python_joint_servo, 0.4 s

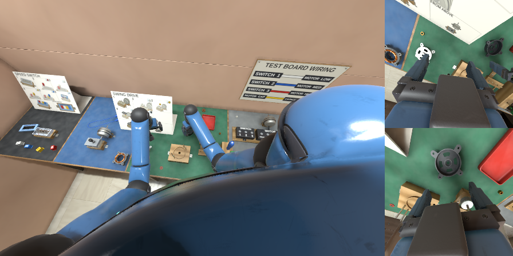R joints -5 8 93 0 -101 -5, 486 -182 946, 0 0 -100, 18 -98 0, 94. L joints -21 15 102 -2 -105 8, 528 52 1048, 21 -4 -98, -20 -98 0, 94. Torso joints 832. Base. Camera 91 -28 1740, 45 -19 -87, -39 -92 0
right.servo_j([-0.087, 0.143, 1.631, 0.000, -1.771, -0.090])
right.gripper.move(0.094)
left.servo_j([-0.364, 0.262, 1.781, -0.036, -1.833, 0.146])
left.gripper.move(0.094)
torso.move(0.832)
base.move(0.000, 0.000, 0.000)

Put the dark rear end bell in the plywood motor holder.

right.servo_j([-0.082, 0.181, 1.529, 0.000, -1.707, -0.095])
left.servo_j([-0.365, 0.265, 1.776, -0.037, -1.832, 0.147])
